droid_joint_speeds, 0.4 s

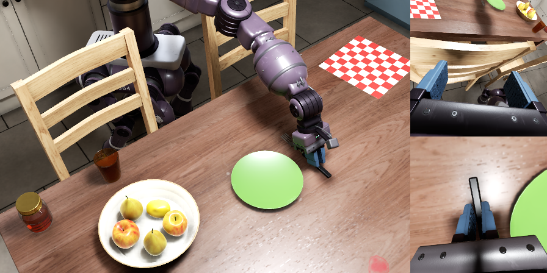R joints 88 35 117 32 98 50 -9, 772 -680 30, 27 -31 -91, -71 -71 3, 13. L joints 34 21 -9 140 -118 82 -4, 493 50 228, 25 -86 -44, -91 -37 20, 94. Torso joints 157. Camera 645 -1527 1068, -14 65 -75, 99 16 -5

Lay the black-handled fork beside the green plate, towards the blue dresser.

[-0.07, 0.03, 0.01, -0.12, 0.01, -0.04, 0.05, 1.00, 0.01, 0.00, 0.00, -0.01, 0.00, 0.00, 0.00, 0.00, 0.000]
